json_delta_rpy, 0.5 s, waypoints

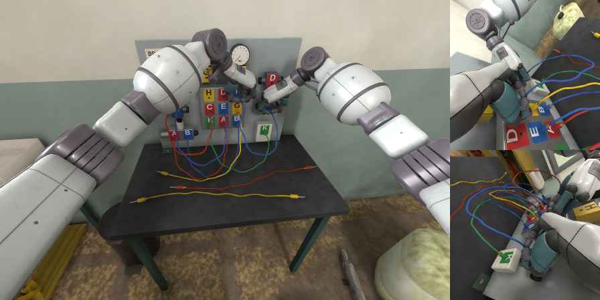R 967 -228 201, 40 2 -91, -7 100 -1, 0, tips 26 46 132, 28 66 134, 9 56 79. L 949 -96 264, 42 2 -91, -6 100 -1, 0, tips 28 -45 132, 28 -64 134, 9 -55 79. Base. Head -3 38. Camera 249 -4 558, 79 -3 -61, -4 -100 0

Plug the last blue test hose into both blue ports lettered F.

{"right": {"position": {"x": 7.3, "y": 0.8, "z": -2.0}, "rotation": {"roll": -0.1, "pitch": 0.8, "yaw": -0.2}, "thumb": {"thumb_x": 1.5, "thumb_y": 19.5, "thumb_z": -10.4}, "index": {"index_x": 3.8, "index_y": -17.8, "index_z": -11.4}, "middle": {"middle_x": 0.0, "middle_y": -0.8, "middle_z": 0.6}}, "left": {"position": {"x": 14.1, "y": 1.4, "z": -2.0}, "rotation": {"roll": 0.1, "pitch": 1.5, "yaw": 0.5}, "thumb": {"thumb_x": -0.7, "thumb_y": -20.8, "thumb_z": -10.6}, "index": {"index_x": 3.3, "index_y": 18.3, "index_z": -11.9}, "middle": {"middle_x": 0.0, "middle_y": 0.5, "middle_z": 0.2}}, "base": {"forward": 0.1, "left": -0.1, "turn_left": 0.0}}
